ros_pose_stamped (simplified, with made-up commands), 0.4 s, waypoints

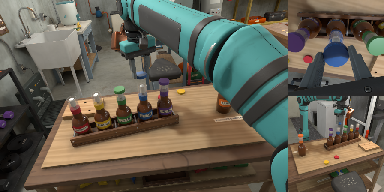R 537 328 260, 0 0 -100, -61 79 0, 41. Camera -32 201 553, 81 18 -56, 15 -98 -8
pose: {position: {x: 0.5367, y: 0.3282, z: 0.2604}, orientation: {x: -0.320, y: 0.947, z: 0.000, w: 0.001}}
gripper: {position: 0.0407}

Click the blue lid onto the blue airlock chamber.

pose: {position: {x: 0.5370, y: 0.3291, z: 0.2391}, orientation: {x: -0.320, y: 0.947, z: 0.000, w: 0.001}}
gripper: {position: 0.0010}
